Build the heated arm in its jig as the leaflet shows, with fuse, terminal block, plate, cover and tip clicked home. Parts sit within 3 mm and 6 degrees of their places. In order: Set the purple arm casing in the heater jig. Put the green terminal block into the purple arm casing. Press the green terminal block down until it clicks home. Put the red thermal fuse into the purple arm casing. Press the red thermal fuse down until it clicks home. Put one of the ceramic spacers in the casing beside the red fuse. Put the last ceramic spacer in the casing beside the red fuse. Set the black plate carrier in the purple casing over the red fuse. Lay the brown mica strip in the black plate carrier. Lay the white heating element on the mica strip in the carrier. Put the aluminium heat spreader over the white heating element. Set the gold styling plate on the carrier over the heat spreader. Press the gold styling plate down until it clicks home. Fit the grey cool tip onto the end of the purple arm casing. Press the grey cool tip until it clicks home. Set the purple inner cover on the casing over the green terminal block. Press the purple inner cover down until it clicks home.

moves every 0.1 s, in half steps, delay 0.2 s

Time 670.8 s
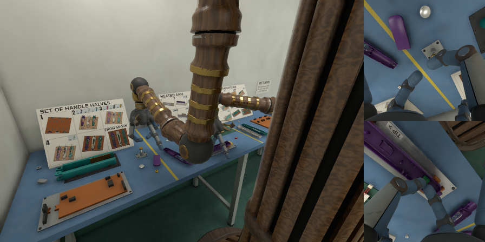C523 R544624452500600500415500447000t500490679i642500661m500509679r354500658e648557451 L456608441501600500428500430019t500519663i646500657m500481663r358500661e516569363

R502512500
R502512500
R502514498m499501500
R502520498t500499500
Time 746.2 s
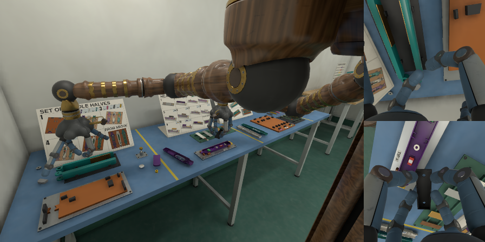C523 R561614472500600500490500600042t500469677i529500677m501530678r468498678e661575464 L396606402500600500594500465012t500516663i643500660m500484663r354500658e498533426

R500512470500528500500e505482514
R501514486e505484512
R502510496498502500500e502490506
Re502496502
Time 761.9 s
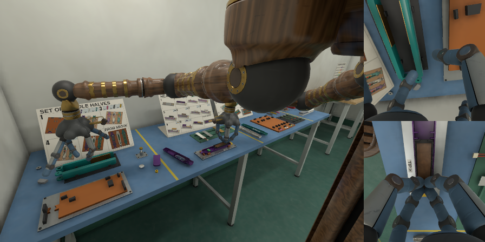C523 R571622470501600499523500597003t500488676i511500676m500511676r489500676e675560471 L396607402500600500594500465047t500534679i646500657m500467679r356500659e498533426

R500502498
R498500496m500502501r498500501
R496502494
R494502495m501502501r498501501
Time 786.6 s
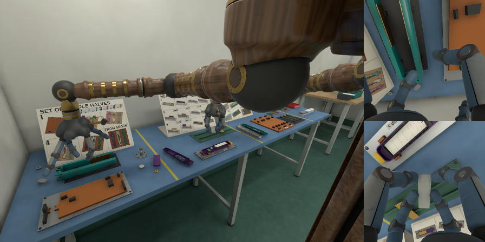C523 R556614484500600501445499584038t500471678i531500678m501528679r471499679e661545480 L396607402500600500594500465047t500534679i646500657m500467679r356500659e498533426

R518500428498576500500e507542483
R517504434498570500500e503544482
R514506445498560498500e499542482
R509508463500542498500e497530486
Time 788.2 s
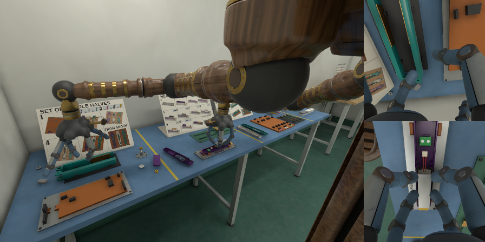C523 R560623463500600500520500598038t500471678i531500678m501528679r471499679e664562472 L396607402500600500594500465047t500534679i646500657m500467679r356500659e498533426

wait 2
Ri499499500m498498499
Rt500501500m499499500r501501500
Rt500499500i501500500m500501500r499500500
Rt500498500i501500500m500501500r498500500
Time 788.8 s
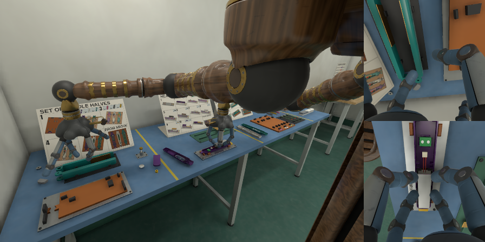C523 R560623463500600500520500598038t500471679i531500678m501529679r470499679e664562472 L396607402500600500594500465047t500533679i646500657m500467679r356500659e498533426

Rt500498500i502500500m500502500r498500500
Rt500497500i503500500m500503500r497500500
Ri503500500
Rt500498500i502500500m499504500r497500500
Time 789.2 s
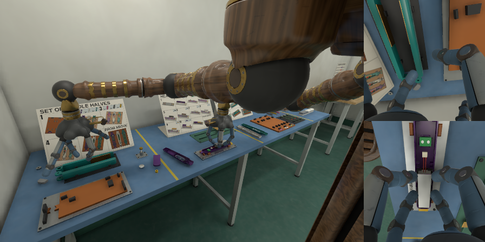C523 R560623463500600500520500598043t500468679i533500678m501531679r468499679e664562472 L396607402500600500594500465047t500533679i646500657m500467679r356500659e498533426

Rr498501500
Rt500499500
hold
hold
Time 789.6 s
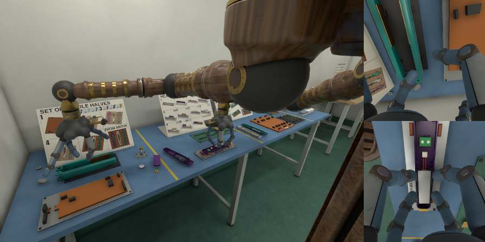C523 R560623463500600500520500598049t500466679i535500678m500535679r465500679e664562472 L396607402500600500594500465047t500533679i646500657m500467679r356500659e498533426

R502490498t500495500i505500501m500505500r495500500
R502480502
R505470514500490500500
R508468529500476500500e507464515
R514474551500460500500e516454519
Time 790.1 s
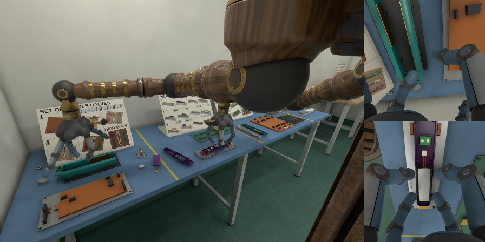C523 R561618465500600500514500599059t500461679i539500679m500539679r461500679e664560473 L396607402500600500594500465047t500533679i646500657m500467679r356500659e498533426

R518480569500446500500e520452518
R521488581498436500500e521454516
R523492584500432500500e519454514
R523494586500432500500e517458513
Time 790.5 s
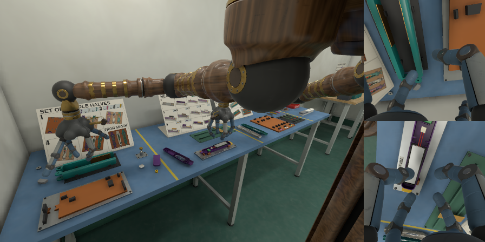C523 R564615479500600500478500597059t500461679i539500679m500539679r461500679e668550477 L396607402500600500594500465047t500534679i646500657m500467679r356500659e498533426

R521496585500432500500e511462511
R521498587500430502500e507466509
R523500586502430502500e503470508
R523500582502434500500e500476506
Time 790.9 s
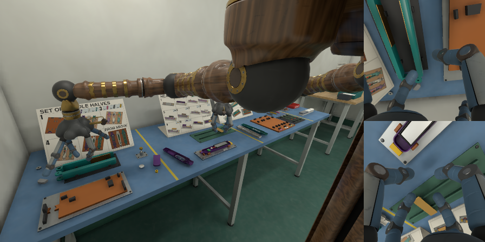C523 R569614501500600499427501568059t500461679i539500679m500539679r461500679e671541479 L396606402500600500594500465047t500533679i646500657m500467679r356500659e498533426

R520502577502438500500e493480507
R515504563502448500500e490488505
R512506547502462500500e488488505
R508510527502476500500e488498503
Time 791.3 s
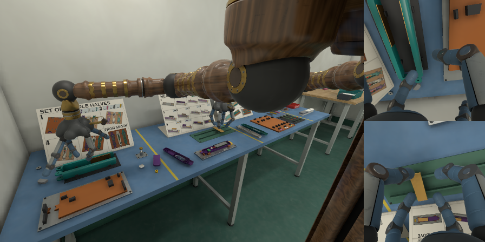C523 R573615515500600499406501534059t500461679i539500679m500539679r461500679e671536481 L396606403500600500594500465047t500533679i646500657m500467679r356500659e498533426

R505510510e490506501
R502506500502498502500e494504500
Re494504500
R500498498500500500500
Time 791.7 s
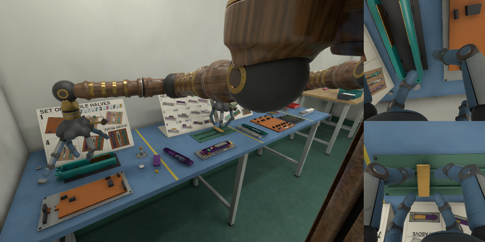C523 R574617519500600500403500524059t500461679i539500679m500539679r460500679e671535481 L396606403500600500594500465047t500534679i646500657m500467679r356500659e498533426

hold
hold
R502506498
R504514498
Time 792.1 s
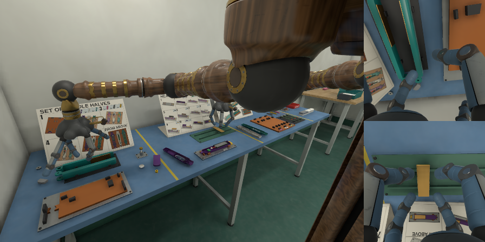C523 R574617519500600500403500523059t500461679i539500679m500539679r460500679e671535481 L396606403500600500594500465047t500533679i646500657m500467679r356500659e498533426

R504528500500498500500
R504536502
R502536500
R502530498
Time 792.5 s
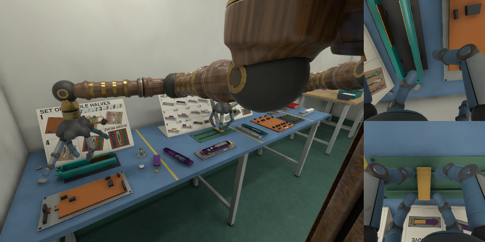C523 R575623520500600500403500523059t500461679i539500679m500539679r460500679e670539480 L396606402500600500594500465047t500534679i646500657m500467679r356500659e498533426

R502520498
R502512498
hold
hold
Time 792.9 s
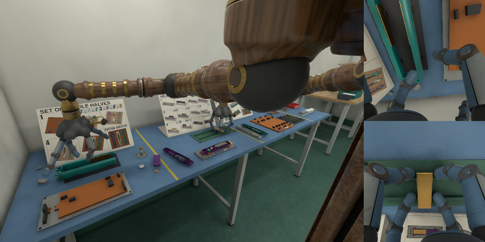C523 R575628520500600500403500523059t500461679i539500679m500539679r461500679e670542479 L396606402500600500594500465047t500534679i646500657m500467679r356500659e498533426

hold
Rt500505500i494500500m500495500r505500500
hold
Rt500505500i494500500m500495500r505500500
Rt500505500i494500500m499495500r506500500
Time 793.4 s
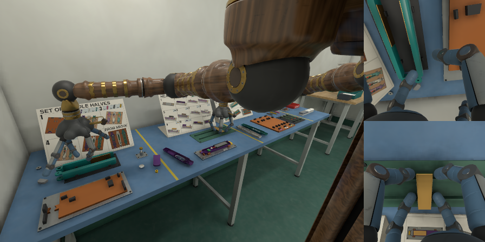C523 R575629520500600500403500523052t500464679i536500679m501536679r464500679e670542479 L396606402500600500594500465047t500534679i646500657m500467679r356500659e498533426

Rt500499500i499500499m499495500r506500500
Rt500501499i497499498m500498499r502500499
Rt500503498i493499497m500495497r504501497
Ri494499498m499496498
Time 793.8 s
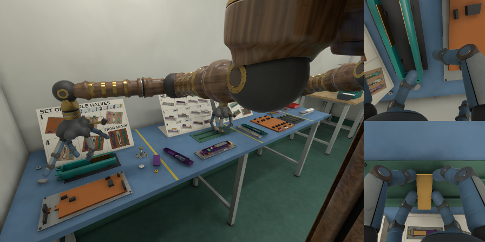C523 R575629520500600500403500523048t500465679i534500679m501533680r467499680e670542479 L396606402500600500594500465047t500533679i646500657m500467679r356500659e498533426

Rt500504499
hold
hold
R500492498
R500482498
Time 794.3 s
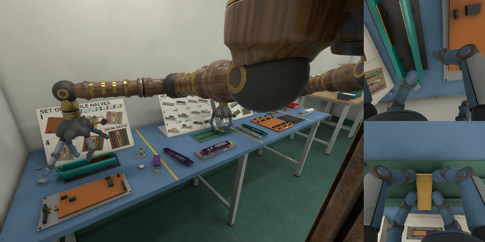C523 R575629520500600500403500523046t500467679i533501679m501533679r467499678e670542479 L396606402500600500594500465047t500533679i646500657m500467679r356500659e498533426

R502468498e496480506
R502456496
R499452484500512500500
R493458464500528500500
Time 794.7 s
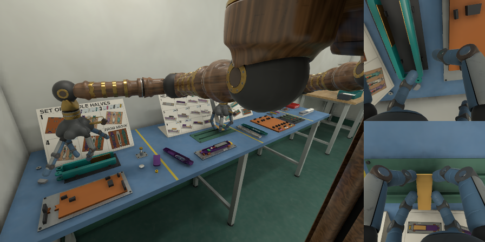C523 R574621519500600500403500524046t500467679i532501679m501533679r467499678e671538480 L396606403500600500594500465047t500533679i646500657m500467679r356500659e498533426

R485466441500544500500
R482476423500558500500e498510498
R481486413500566500500i495497499m499496498e494518496
R481492411500570500500e490526495
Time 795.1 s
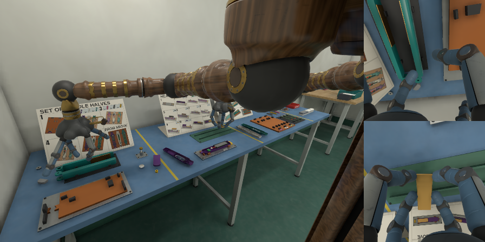C523 R571615508500600501415500552046t500467679i532501679m501533679r467499678e672538480 L396606402500600500594500465047t500534679i646500657m500467679r356500659e498533426

R479496409498570500500e483532493
R479498411498570500500e479538492
R479500411498570500500e477542490
R479502411498570500500e473540490
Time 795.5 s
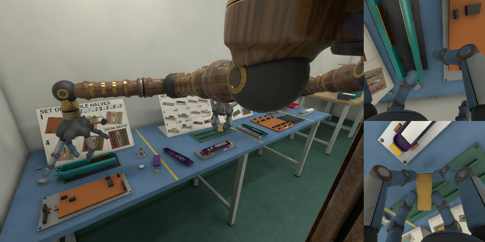C523 R566614486500600501460500591046t500467679i532500679m501533678r467499678e670545478 L396606402500600500594500465047t500533679i646500657m500467679r356500659e498533426

R481502413500568500500
R483504419500562500500
R485508435498550500500
R488512451498538500500i495497498r503502500
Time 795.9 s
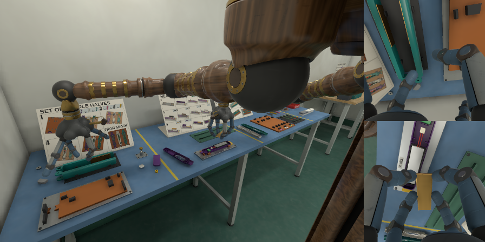C523 R562615470500600501503499600046t500467679i532500679m501533678r467499678e665554475 L396607402500600500594500465047t500533679i646500657m500467679r356500659e498533426

R496514472500522500500
R501514490
R502508498
R502502498498500500500
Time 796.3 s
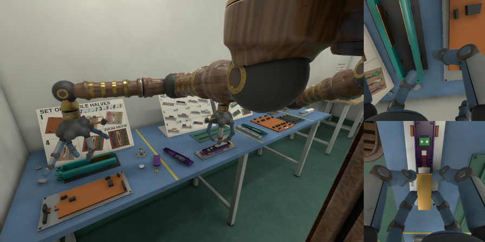C523 R560618463500600500521500598046t500467679i532500679m501533678r467500679e663560473 L396607402500600500594500465047t500533679i646500657m500467679r356500659e498533426

hold
hold
R502508498m498497499r504502498e498496502
R502516500
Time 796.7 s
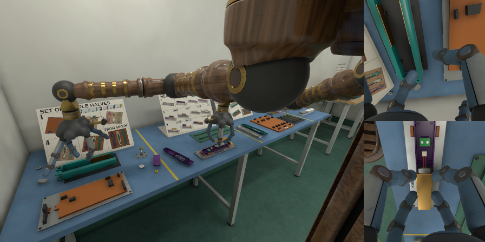C523 R560618463500600500522500598046t500467679i532500679m501533678r467500679e663560473 L396607402500600500594500465047t500533679i646500657m500467679r356500659e498533426

R502522500
R502522498
R502516498
R502510500
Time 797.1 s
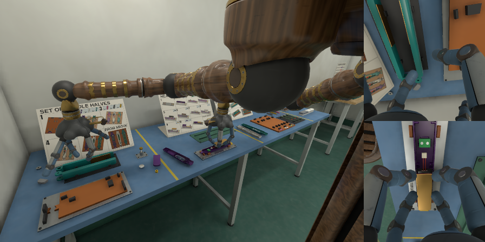C523 R560623463500600499521501598047t500467679i532500679m501533679r467500679e663562472 L396607402500600500594500465047t500534679i646500657m500467679r356500659e498533426

hold
hold
Rt500503499i497498499m498497499r502501499
Rt500501500i499499500m499499500r501500500
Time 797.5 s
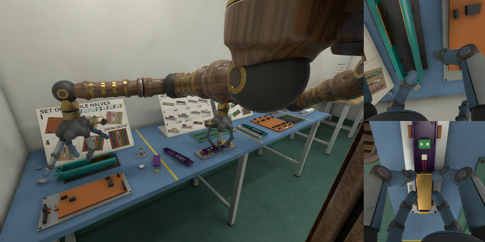C523 R560624463500600500521500598047t500467679i532500679m501533679r467500679e663562472 L396607402500600500594500465047t500533679i646500657m500467679r356500659e498533426

Rt500499500i501500500m500501500r499500500
Rt500499500m500501500r499500500
Rt500498500i502500500m500502500r498500500
Rt500497500i503500500m500503500r497501500
Rt500497500i504500501m500503500r496501500
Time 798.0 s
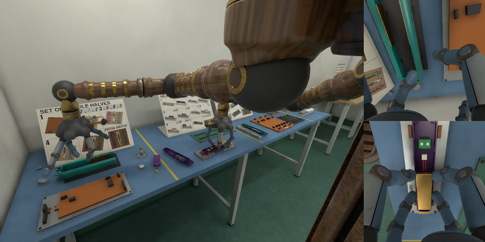C523 R560624463500600500521500598049t500465679i533500679m501534679r466499679e663562472 L396607402500600500594500465047t500533679i646500657m500467679r356500659e498533426

R500500498i505500501
R500498498i505500501r499500500
R502490498i505500501
R502480500t500501500i503500500
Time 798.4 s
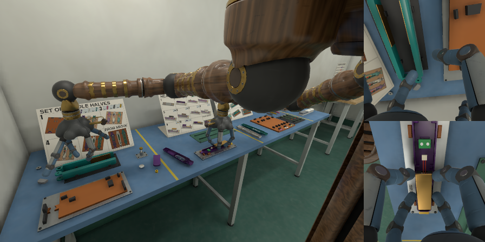C523 R560624463500600500521500598056t500462679i536500679m501537679r462500679e663562472 L396607402500600500594500465047t500534679i646500657m500467679r356500659e498533426

R502476500i501500500m499500500
R502478498
R502486498i499500500m499501500
R502494498
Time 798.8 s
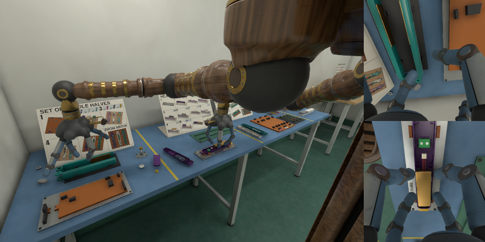C523 R560620463500600500522500598055t500463679i539500679m500537679r463500679e663561473 L396607402500600500594500465047t500533679i646500657m500467679r356500659e498533426

hold
hold
R504500500t500506500i494500500m500494500r506500500
R506500502t500512500i489500500m500489500r511500500
R506500504t500513500i487500500m500488500r512500500
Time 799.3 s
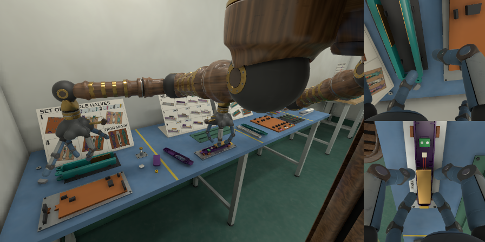C523 R560620463500600500521500598053t500464679i537500679m500537679r464500679e663561473 L396607402500600500594500465047t500534679i646500657m500467679r356500659e498533426

R508500503t500513500i487500500m500487500r513500500
R508500501i487500500m500487500r513500500
R506498502t500506499i493500499m500494499r506500499
R506498502t500504499i494500499m500494499r506500499
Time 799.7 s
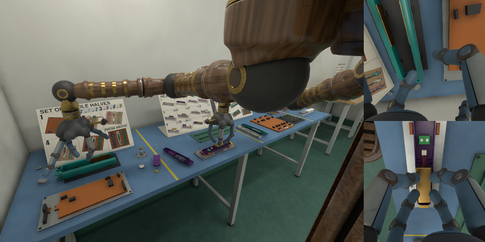C523 R561620464500600500521500598026t500479680i524500680m500524680r477500680e664561472 L396607402500600500594500465047t500533679i646500657m500467679r356500659e498533426

R506500502502502500500t500508497i490500495m500491495r509500495
R506502502t500502500i498500500m500498500r502500500
R508500503500500500500t500504498i493500497m500494497r506500497e504494502
R508500503t500509495i486500492m500486492r514500492e504492504
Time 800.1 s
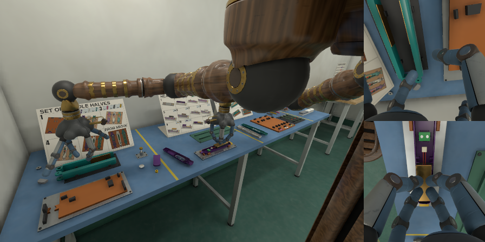C523 R562620464500600500522500597008t500487678i513500677m500514677r487500677e665561472 L396607402500600500594500465047t500534679i646500657m500467679r356500659e498533426

R506500504t500498501i503500501m500501501r498500501
R508500501m500504503
R508500501r496500503
R506504502i502500501
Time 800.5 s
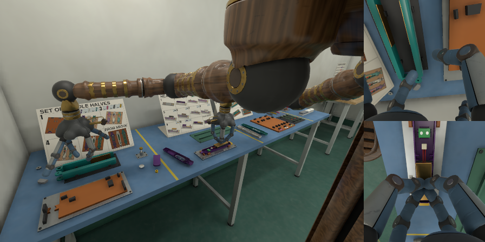C523 R563620465500600500522500598007t500487678i513500677m500513677r487500677e667560473 L396607402500600500594500465047t500533679i646500657m500467679r356500659e498533426

R502510500
R500514498
R500516498
R502524498
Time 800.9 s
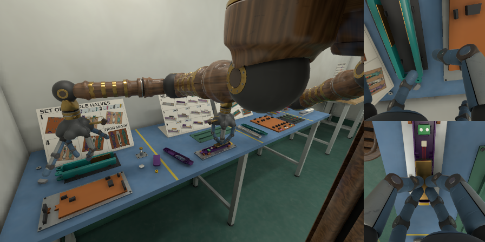C523 R564621466500600500522500598011t500485679i516500678m500515679r485500679e667560472 L396606402500600500594500465047t500533679i646500657m500467679r356500659e498533426

R502530498
R500534498t500499501i500500501
R500538498r499500501
R502540498
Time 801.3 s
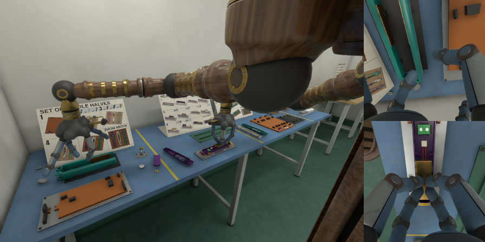C523 R564622466500600500522500598011t500485678i516500678m500515678r485500678e667561472 L396606402500600500594500465047t500534679i646500657m500467679r356500659e498533426

hold
Rt500498501
Rm501501501
hold
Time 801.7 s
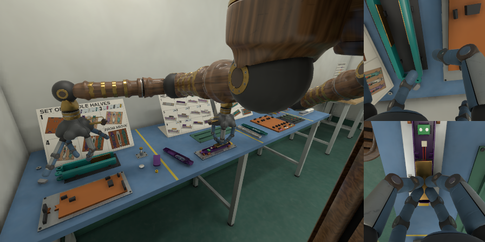C523 R564622466500600500522500598011t500485678i515500678m500515678r484500678e668561472 L396607402500600500594500465047t500533679i646500657m500467679r356500659e497533426

Rt500498502i501499502m501501502
hold
R502538496t500494502i505499502m501505502r495501501
R502532496t500487501i512499501m501512501r488501501
R502520496t500479501i520499501m501521501r480501501
R502496496t500473502i526500502m501527502r474501502
R502474494t500473504i527500504m501527504r474501503e495484508
R502466496t500487501i514500501m500515501r487500501
